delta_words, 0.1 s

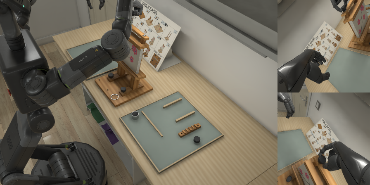R -48 654 1202, -14 99 -4, 44 10 89, 3, tips 0 34 124, 31 61 125, 7 45 70, -10 42 61, -22 41 57. L -257 697 1434, 0 100 0, -100 0 -3, 37, tips 15 -21 124, 21 -73 125, 4 -73 125, -12 -73 122, -27 -75 109. Base. Camera 1887, 0 70 71, 100 0 0

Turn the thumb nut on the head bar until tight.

R right 0 close 3t509504500i493494498m500500499l500500500 L right 0 open 1t500500500i500501500m500500500r500500500l500500500 B500500500
